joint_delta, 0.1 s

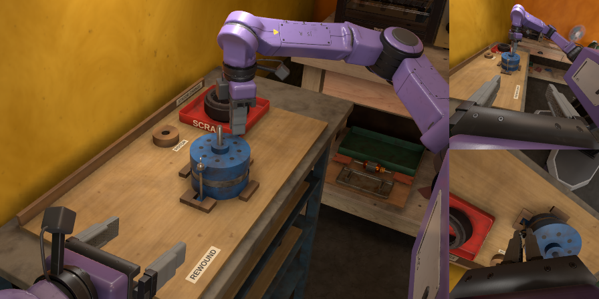R joints 118 57 76 93 63 122 140, 521 -304 113, 0 0 -100, -55 83 0, 12. L joints 143 54 36 95 37 -84 112, 490 160 221, -11 -95 -27, -99 11 3, 94. Torso joints 619. Camera 243 531 682, 28 -76 -58, -93 -35 2

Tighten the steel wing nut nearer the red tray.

R489505515502487511679488 L501500500502499502500500
